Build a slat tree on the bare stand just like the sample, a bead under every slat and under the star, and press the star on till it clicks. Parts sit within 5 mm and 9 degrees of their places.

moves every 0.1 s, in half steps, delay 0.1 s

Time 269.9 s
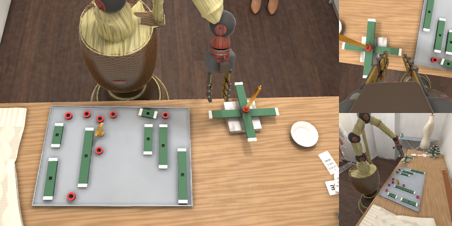C565 R548739377506592462401500486046e476615456

R402506450506540501500
R404506451506540501500
R404508451506540501500
R406508450506542501500
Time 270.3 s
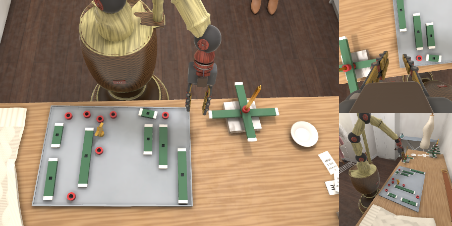C565 R528741366496594467401501514046e472615452

R405508449506542501500
R405508449507540499500
R405508449507540499500
R404506451505540498500
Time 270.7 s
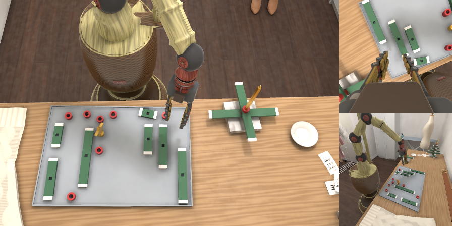C565 R509743355489596475409500542046e470617445

R406506451505540498500
R406506451505540498500
R406508450503540497500
R406508450504540495500
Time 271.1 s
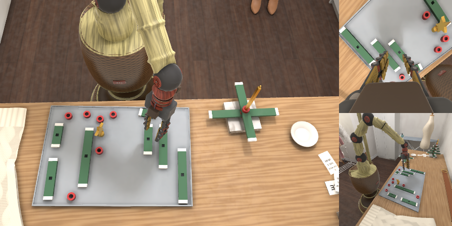C565 R490746344485597483425500566046e466619436

R406508450504540495500
R406506451504540495500
R407508452502540495500
R409506453502538495500
